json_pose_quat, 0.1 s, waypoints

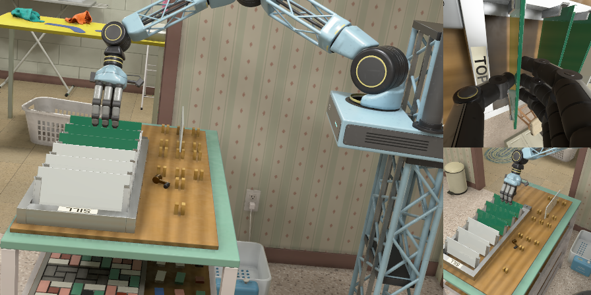R 857 7 116, -7 50 -86, -12 86 50, 2, tips 0 -15 175, 30 11 178, 0 10 178, -30 11 178. Camera 424 1785 679, 3 -95 -32, -99 -8 13
{"arm": {"position": [0.857, 0.007, 0.116], "rotation": [0.017, 0.067, -0.963, -0.260], "gripper": 0.002, "thumb": [0.000, -0.015, 0.175], "index": [0.030, 0.011, 0.178], "middle": [0.000, 0.010, 0.178], "ring": [-0.030, 0.011, 0.178]}}

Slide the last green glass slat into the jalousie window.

{"arm": {"position": [0.857, 0.005, 0.127], "rotation": [0.017, 0.066, -0.961, -0.268], "thumb": [0.000, -0.014, 0.175], "index": [0.030, 0.010, 0.177], "ring": [-0.030, 0.010, 0.178]}}
